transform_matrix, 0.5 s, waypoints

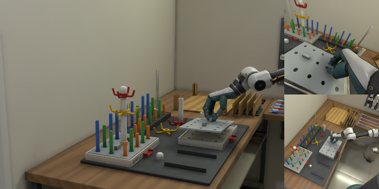R 445 -548 87, 29 29 -91, 88 -45 14, 7, tips 15 37 124, 20 59 125, 4 59 126, -12 53 121, -28 56 109. Base. Camera 785 1041 541, -4 -97 -22, -100 4 0
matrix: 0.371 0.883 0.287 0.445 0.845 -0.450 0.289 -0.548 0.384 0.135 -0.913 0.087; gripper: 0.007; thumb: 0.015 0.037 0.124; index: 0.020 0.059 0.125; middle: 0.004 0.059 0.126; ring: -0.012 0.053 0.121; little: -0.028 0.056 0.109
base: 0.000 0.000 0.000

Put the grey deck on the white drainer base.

matrix: 0.383 0.875 0.297 0.439 0.837 -0.464 0.290 -0.566 0.392 0.137 -0.910 0.081; gripper: 0.000; thumb: 0.017 0.054 0.117; index: 0.020 0.049 0.121; middle: 0.005 0.053 0.123; ring: -0.012 0.054 0.122
